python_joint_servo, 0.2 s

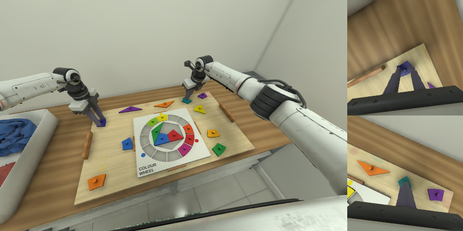R joints 76 17 -72 42 -109 69 -2, 708 -177 54, 31 14 -94, 42 -91 0, 0. L joints 89 35 -106 55 -81 76 -81, 597 326 39, 0 0 -100, 98 -18 0, 32. Torso joints 354. Base. Camera 148 -11 522, 66 -9 -74, -14 -99 0
right.servo_j([1.321, 0.291, -1.250, 0.724, -1.902, 1.207, -0.041])
right.gripper.move(0.000)
left.servo_j([1.555, 0.611, -1.859, 0.967, -1.410, 1.318, -1.414])
left.gripper.move(0.032)
torso.move(0.354)
base.move(0.000, 0.000, 0.000)

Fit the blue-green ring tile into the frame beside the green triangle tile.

right.servo_j([1.338, 0.294, -1.253, 0.742, -1.911, 1.226, 0.011])
right.gripper.move(0.032)
